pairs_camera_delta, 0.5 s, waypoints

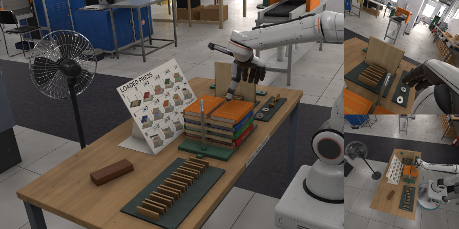R 267 -109 1517, -6 78 62, 53 -50 69, 136, tips 21 -29 168, 30 149 176, 6 151 177, -18 152 172, -40 147 146. Base. Camera 762, -8 -91 -41

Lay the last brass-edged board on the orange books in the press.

position x=+36 y=-95 z=+65 rotation rx=+4.5 ry=+4.0 rz=-6.4 grip=-17 thumb thumb_x=+0 thumb_y=+19 thumb_z=+9 index index_x=+0 index_y=-21 index_z=+2 middle middle_x=+0 middle_y=-23 middle_z=+1 ring ring_x=+0 ring_y=-23 ring_z=+1 little little_x=+0 little_y=-7 little_z=+4 | base forward=+0 left=+0 turn_left=+0.0
